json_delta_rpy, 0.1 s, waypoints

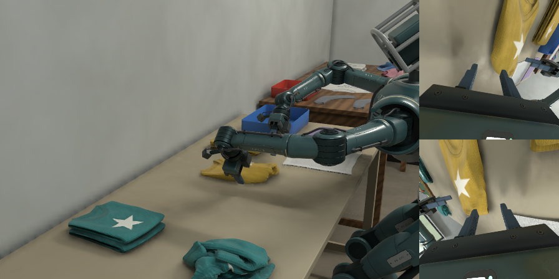R 480 95 63, -1 67 -74, 0 -74 -67, 50. L 484 364 63, 0 -67 -74, 0 -74 67, 51. Base. Camera -100 1839 676, 41 -86 -30, -90 -43 0

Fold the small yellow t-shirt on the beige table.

{"right": {"position": {"x": -0.1, "y": 1.0, "z": -3.0}}, "left": {"position": {"x": 1.2, "y": -1.9, "z": -2.0}, "rotation": {"roll": 0.3, "pitch": 0.2, "yaw": -0.1}}, "base": {"forward": 0.0, "left": -0.4, "turn_left": 0.0}}
